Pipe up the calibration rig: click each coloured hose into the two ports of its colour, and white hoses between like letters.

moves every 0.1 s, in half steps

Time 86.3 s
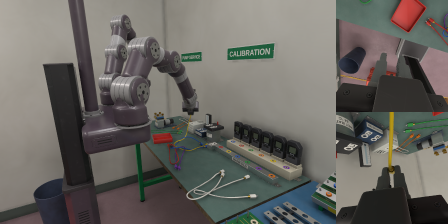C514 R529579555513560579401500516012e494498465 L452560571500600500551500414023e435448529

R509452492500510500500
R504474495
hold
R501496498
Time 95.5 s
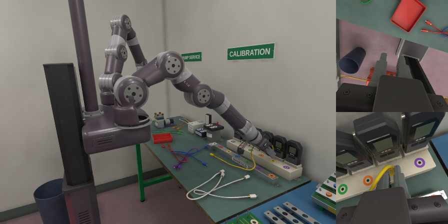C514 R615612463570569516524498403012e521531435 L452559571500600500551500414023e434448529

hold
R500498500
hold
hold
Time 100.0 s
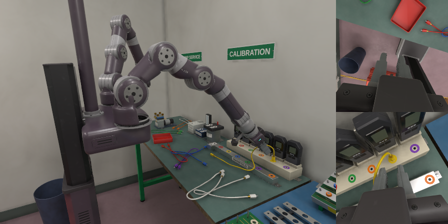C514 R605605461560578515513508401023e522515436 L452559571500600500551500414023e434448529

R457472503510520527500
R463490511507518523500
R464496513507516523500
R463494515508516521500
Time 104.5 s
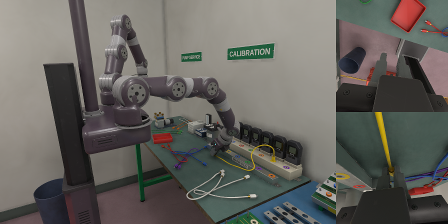C514 R553627503471582549414501449012e531527453 L452559571500600500551500414023e434448529

R501438496496492488500
R504446495487478468500
R504460493480468453500
R509468490476464444500
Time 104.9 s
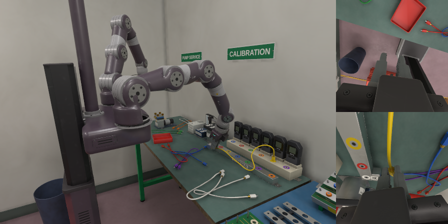C514 R554617502487592536426515435012e528510457 L452559571500600500551500414023e434448529

R514474490474462443500
R521474488473462441500
R520478492479468449500
R514484496486476466500
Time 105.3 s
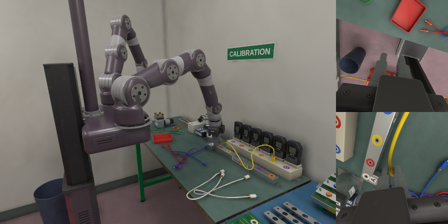C514 R558613500516596521453526416012e520499463 L452560571500600500551500414023e434448529

R511488497491484476500
R510490495492488480500
R509492497492488480500
R509492497492488480500
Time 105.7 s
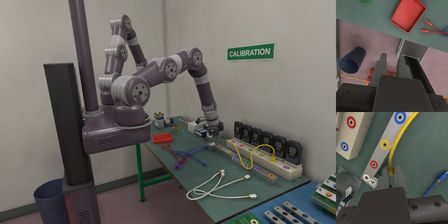C514 R560611500528594517465526410012e517497465 L452559571500600500551500414023e434448529

R509490497490486478500
R515488494488480471500
R518486495488478467500e468516494 Le502500501
R521488494485476461500
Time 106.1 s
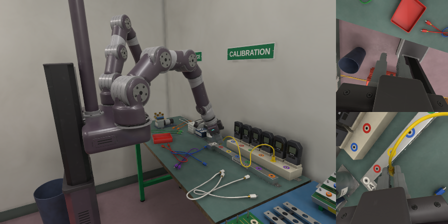C514 R564609500546588514484524404012e512499465 L452559571500600500551500414023e434448529

R527496494481470454500
R532502498478464446500
R532510500477462442500
R525518502479466447500
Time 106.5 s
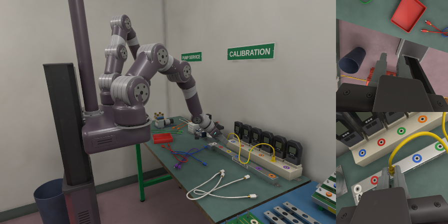C514 R570610500573567517516507402012e505510464 L452559571500600500551500414023e434448529

R518528502487478464500
R513530500493488483500
R505520497
R501506496
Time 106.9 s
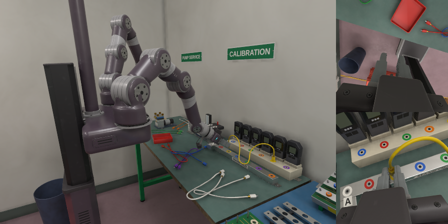C514 R573615501579558520524500403012e505520464 L452560571500600500551500414023e434448529

hold
hold
R499500497501500498500
hold
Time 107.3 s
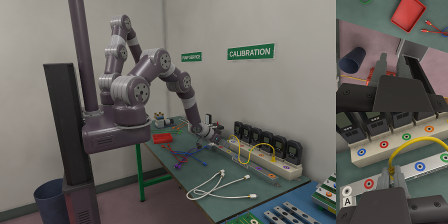C514 R573615501579558520524500403012e505521464 L452559571500600500551500414023e434448529

R501500496
R505504497499500496500
R507510498500498494500
R503512499
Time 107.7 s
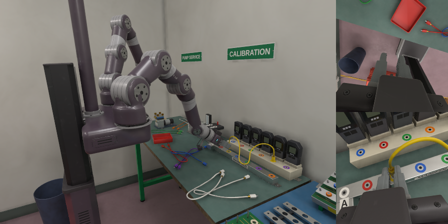C514 R574616501580556520525499403012e505523464 L452560571500600500551500414023e434448529

R501510498
hold
hold
R499498497501502498500
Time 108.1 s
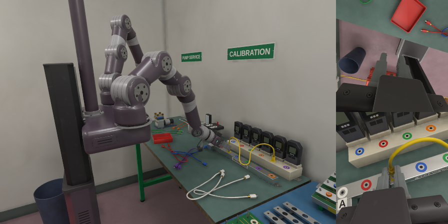C514 R574618501581556520525499403012e505525464 L452559571500600500551500414023e434448529

R497502497
R497506497
R499508497
R499512496501500503500
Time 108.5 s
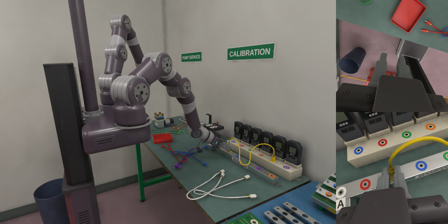C514 R574619501581555520524499403012e505527464 L452559571500600500551500414023e435448529

R497516495498500506500
R496522492
R497526491498500506500
R497532491498500508500
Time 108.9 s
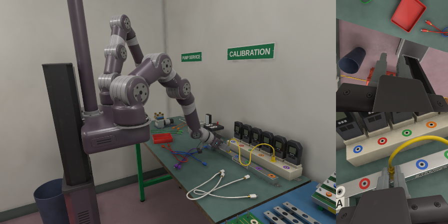C514 R574620501581555520524500403012e505528464 L452559571500600500551500414023e435448529

R495532490
R495528490495500509500
R495526490
R496518492498500508500
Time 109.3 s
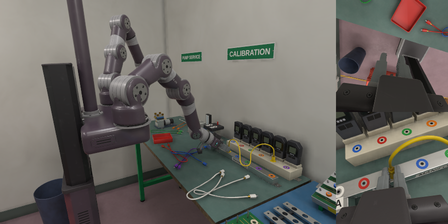C514 R574621501581555520524500403012e505529464 L452559571500600500551500414023e435448529

R498510493499500504500
R499502496500500500500
R501496498501500498500
R501494498
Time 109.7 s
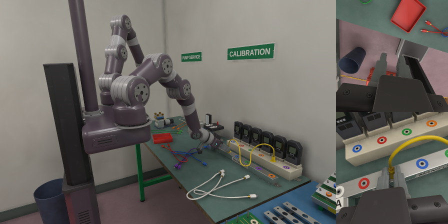C514 R574621501581555520524500403012e505529464 L452560571500600500551500414023e435449529

hold
hold
R501494498501500498511 L516510478496494501500
R497490497 L536526455491486501500
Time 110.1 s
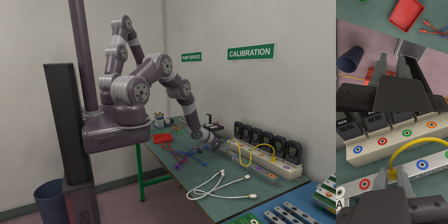C514 R574620501581554520524500403023e505528464 L455561568500600498554498416023e435449529

R480478491 L557538436486476504500
R462458488e466464482 L570546422482468505500
R444432484e454434479 L574550415480464504500e563530519
R435408479498502499500 L575550413478460503500e566538515
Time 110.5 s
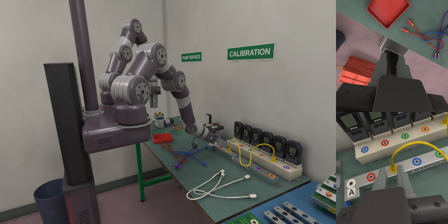C514 R565609499581554520524500403023e499519461 L470572552497599485572491432023e447453532

R444398478484512499500 L572550414475456505500e566544515
R459396472468522500500 L574548417473456504500
R470418444460526508500 L575548419472454503500
R478442413456528513500 L575546419472454503500
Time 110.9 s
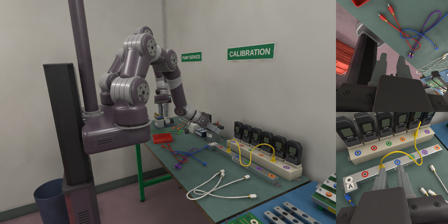C514 R557590490581559496511478403023e491498462 L485582535501594466591485462023e462463535

R479458396456530519500 L575546419473454504500
R477464389456530526500 L575546419473454504500
R475468389460528533500 L574546421473452504500
R475472391465526541500 L576546424473452504500
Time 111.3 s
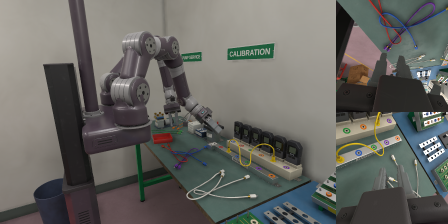C514 R552582467563568463500451413023e493486460 L502593518510586451599487497023e476475535

R474472393474522546500 L576548422473454504500
R472474394483520551500 L576548422474456502500
R471474396493518553500 L576550424476458503500
R471472396503514554500 L578552422476460503500
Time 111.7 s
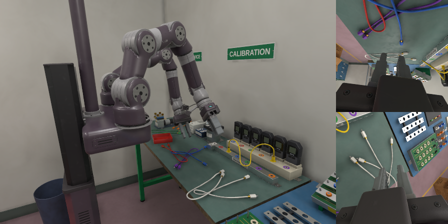C514 R546577445530581450510445417023e499474450 L518604502524577441595494530023e488490530

R470472398513508551500 L578558422479462501500
R470472398522504547500 L572560427482466503500
R472470398529500539500 L555552442487476500500
R476470400535496528500 L533538463494488498500
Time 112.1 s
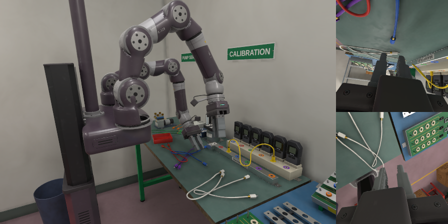C514 R541571423502594467523467408023e500463431 L532617488534571439587500549023e497506520

R478468400539494517500 L514520482
R479466396539492509500
R482464395534492500500
R484466396529492495500 L499498502498498499500
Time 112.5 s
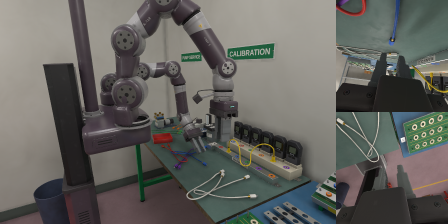C514 R537564401498600494530495405023e493455412 L533618486535571439587500550023e498509518

R488474416517494493500
R491480438508496496500
R494488468501498498500
hold
